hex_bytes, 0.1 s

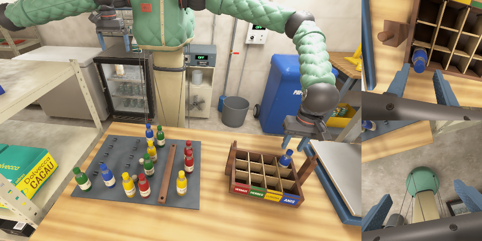R -308 245 856, 0 100 0, -98 0 18, 110. L 406 480 444, 0 100 0, -97 0 25, 42. Base. Camera 643, 0 62 78, 100 1 0

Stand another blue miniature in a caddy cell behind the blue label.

7FC7FF7FE8008008000007F18FC7868008008009E6800800800
